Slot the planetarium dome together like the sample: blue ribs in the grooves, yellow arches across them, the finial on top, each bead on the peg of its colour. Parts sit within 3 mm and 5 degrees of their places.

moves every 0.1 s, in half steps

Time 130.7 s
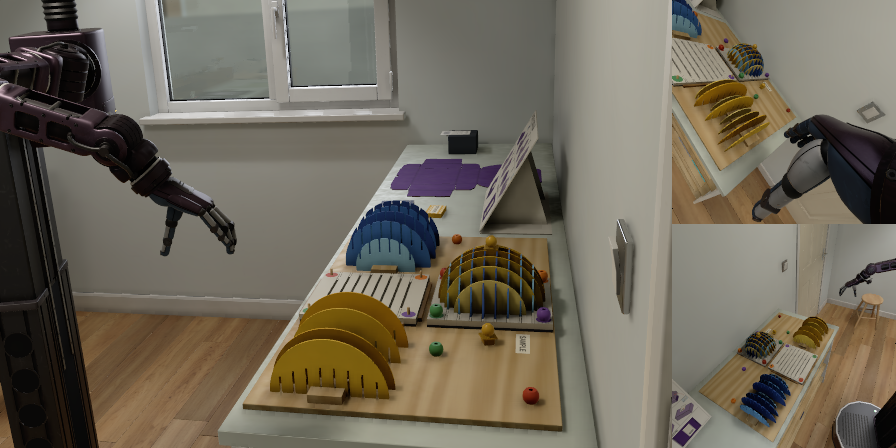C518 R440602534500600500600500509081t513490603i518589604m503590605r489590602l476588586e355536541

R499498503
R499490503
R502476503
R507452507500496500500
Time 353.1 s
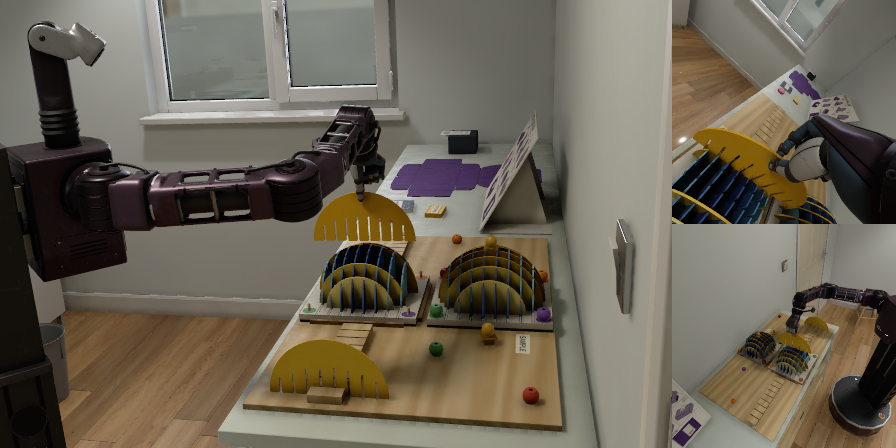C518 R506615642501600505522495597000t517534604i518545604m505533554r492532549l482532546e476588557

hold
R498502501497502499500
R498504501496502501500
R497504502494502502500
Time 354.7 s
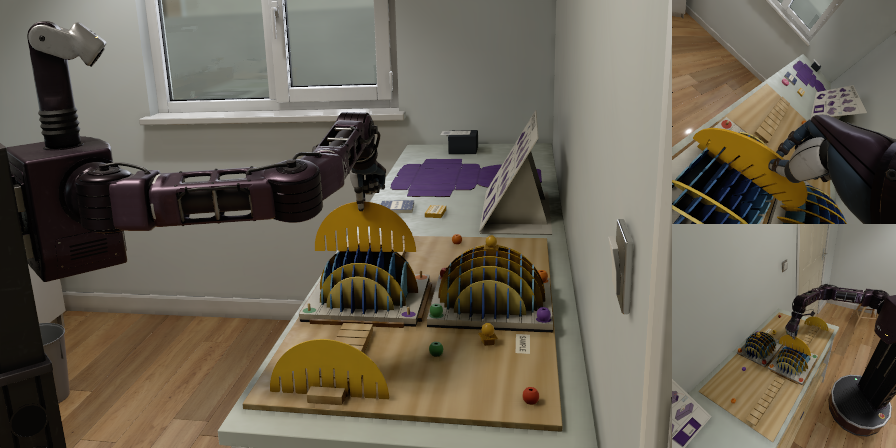C518 R506620642500600499525501597000t517534604i518545604m505533554r492532549l482532546e476589560

R497516499
R497532499
R496548501
R497556502e498520494
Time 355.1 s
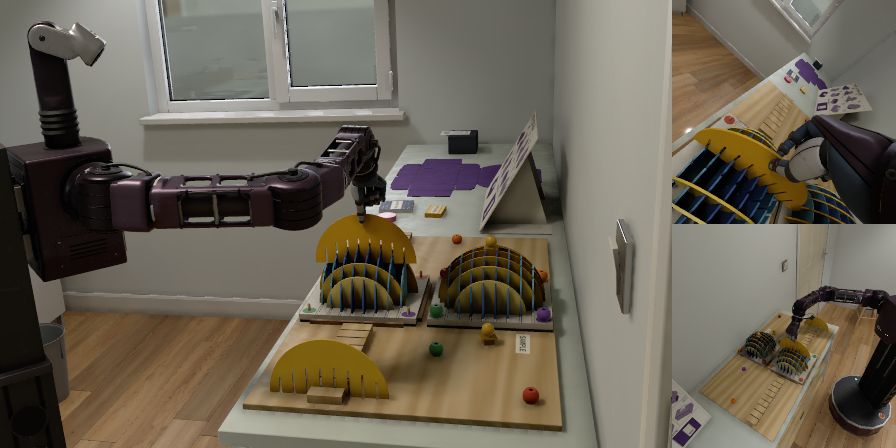C518 R506628642500600499525501597000t517534604i518545604m505533554r492532549l482532546e476592559

R498560501
R497558499503500501500
R496550498515498497500
R496536498529498493500
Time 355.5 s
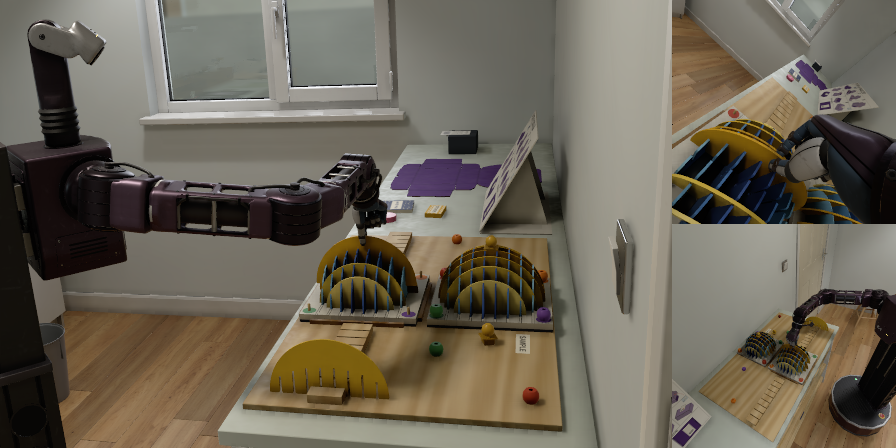C518 R506640642501600506524494597000t517534604i518545604m505533554r492532549l482532546e475598556

R496526493535498491500
R496522493536496493500
R498520497526498495500
R497518499512500497500
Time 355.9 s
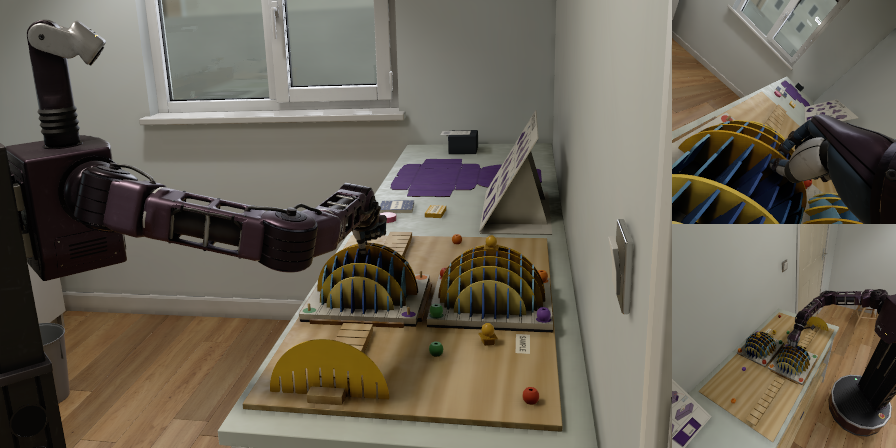C518 R506645641506596527522473594000t517534604i518545605m505533554r492532549l482532546e473606547

hold
R498502501
hold
hold
Rt503492501i500506500
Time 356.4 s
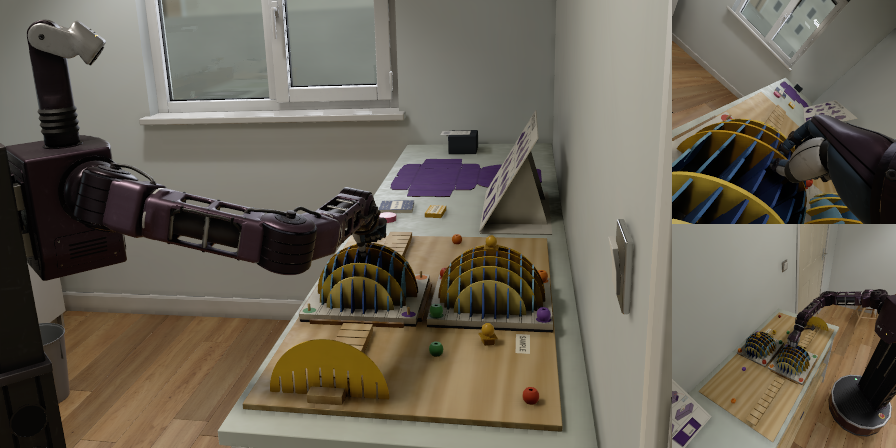C518 R506646641506596527522472594000t517534604i518546605m505533554r492532549l482532546e472607547

Rt505485500i500508500
Rt507482499i499508500
Rt502491500i500506500
Rt498502500i500500501
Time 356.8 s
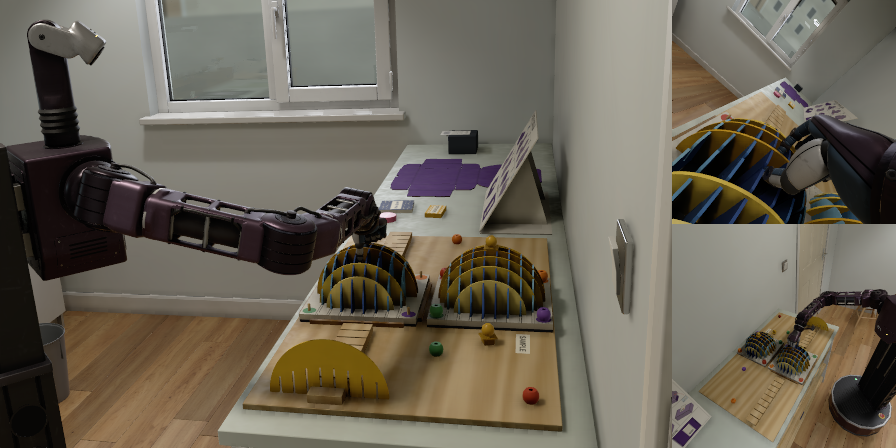C518 R506646641506596527522472594012t523519604i517554605m505533554r492532549l482532546e472607547

Rt496507501i501498500
Ri500497500
Rt498504500i500498500
hold
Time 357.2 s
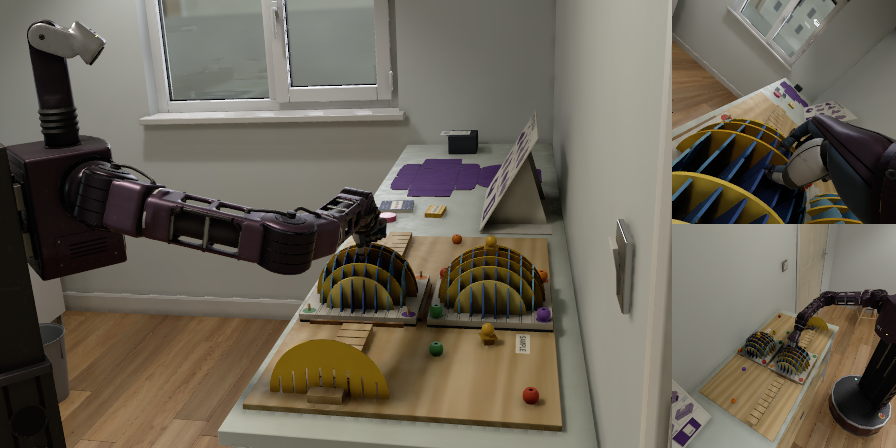C518 R506646641506596527522472594004t519526605i517552605m505533554r492532549l482532546e472607547

Rt499501500
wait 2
R496480501
R496458498
R494428487
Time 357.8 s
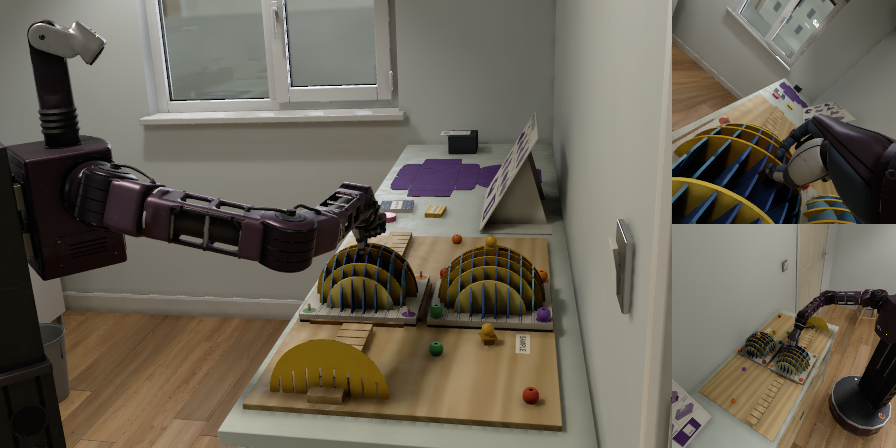C518 R506642641506596528522472593003t518527605i517551605m505533554r492532549l482532546e473605546

R490414466497498502500
R484438427494498502500e490458437
R477478395491500501500
R474506379489500502500
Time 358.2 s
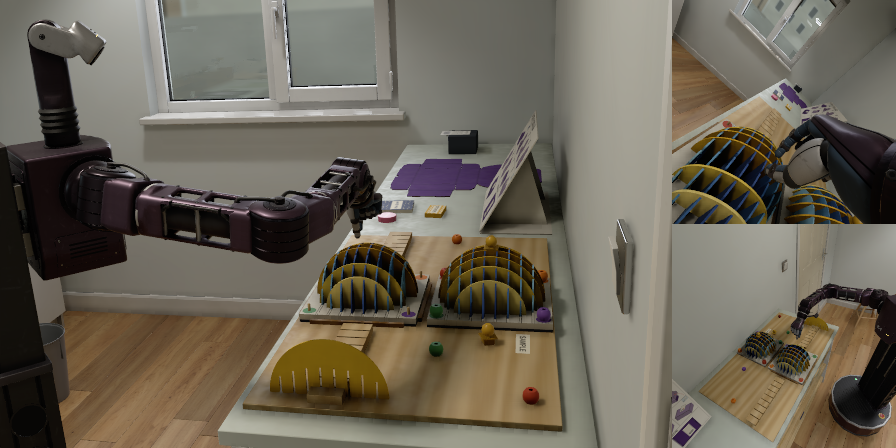C518 R503630627506597524522476595003t518527605i517551605m505533554r492532549l482532546e470598534

R474520376488500503500
R474524376488500503500
R474524379489500502500
R474524379489498502500
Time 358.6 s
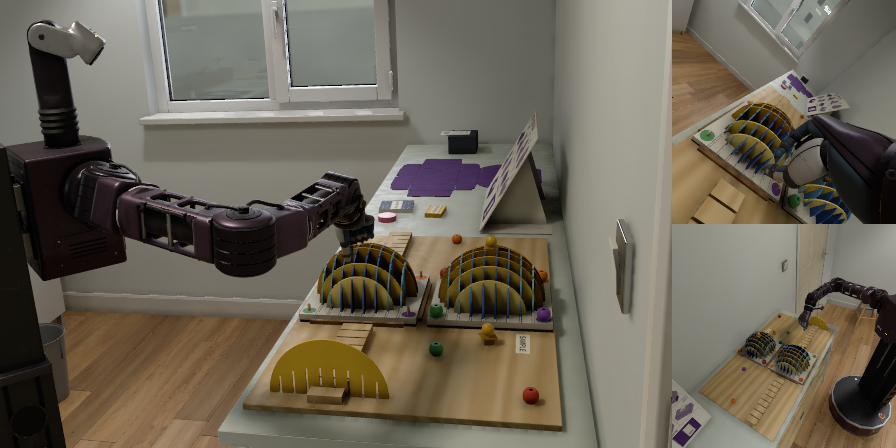C518 R498634600504599516522483596003t518527605i517551605m505533554r492532549l482532546e459595513

R474526376488498503500
R474526376488500503500
R475524378488500503500
R474524376488500503500
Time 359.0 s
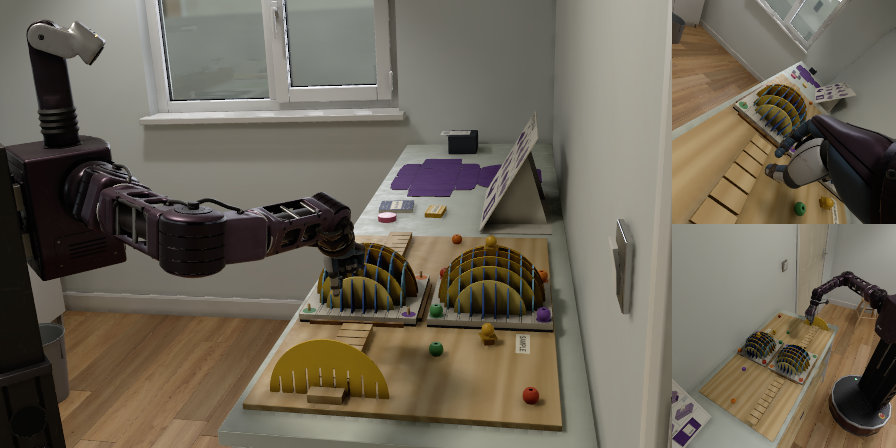C518 R492639573503600508522491597003t518527605i517551605m505533554r492532549l482532546e443588499

R476524379489500502500
R479520394489500502500
R483516416492500503500e458486480
R489512443494500502500e472498487
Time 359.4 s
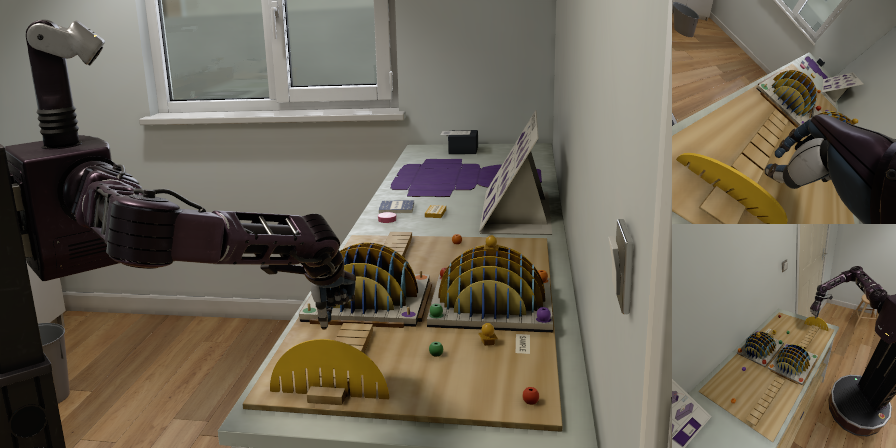C518 R487644550501600502522498597003t518527605i517551605m505533554r492532549l482532546e431582492

R493508467
R497504485
R498500497498500501500
hold
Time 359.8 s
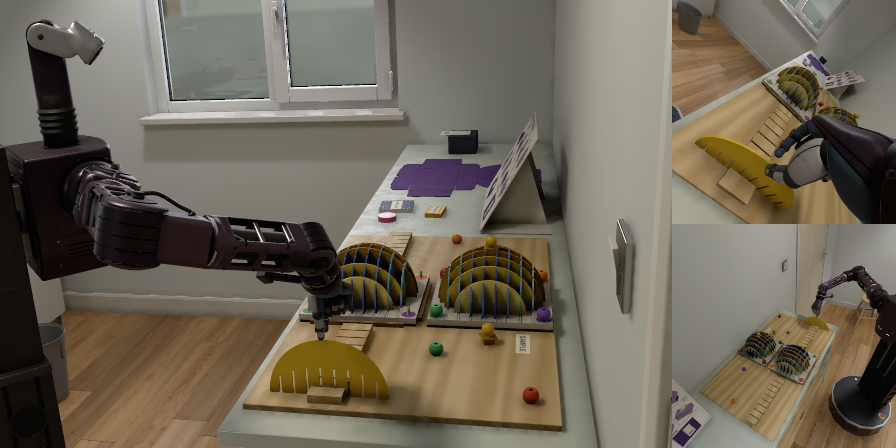C518 R486645545501600500522499598003t518527605i517551605m505533554r492532549l482532546e428582491

R499500503
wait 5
R501500504
hold
hold
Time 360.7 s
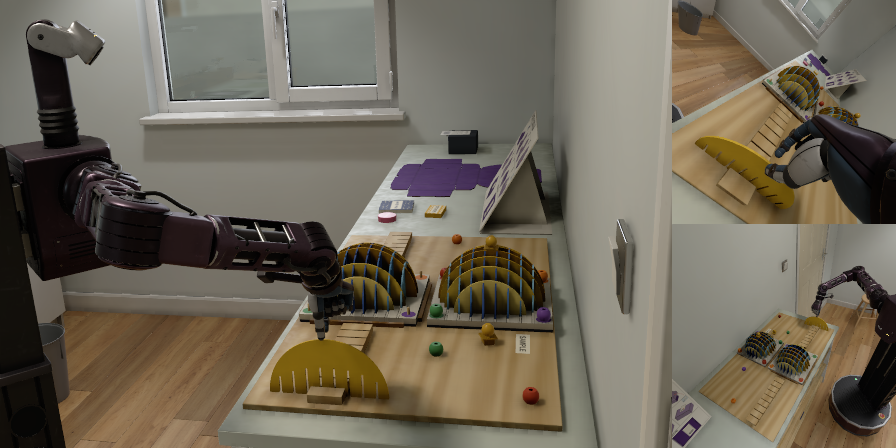C518 R486645545501600500522500598003t518527605i517551605m505533554r492532549l482532546e429582491

hold
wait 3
R501512502
R502522503
R502526503
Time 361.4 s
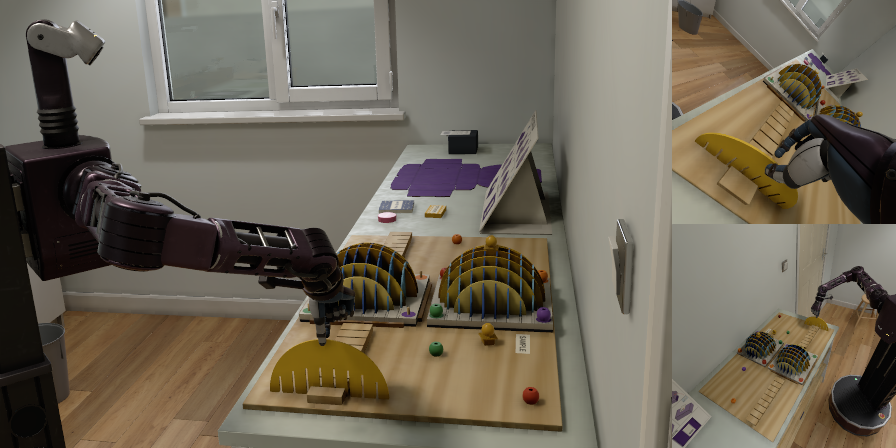C518 R487648545501600500522500598003t518527605i517551605m505533554r492532549l482532546e430582492

R499524503
R498514501
hold
hold
Rt500507499i500492499
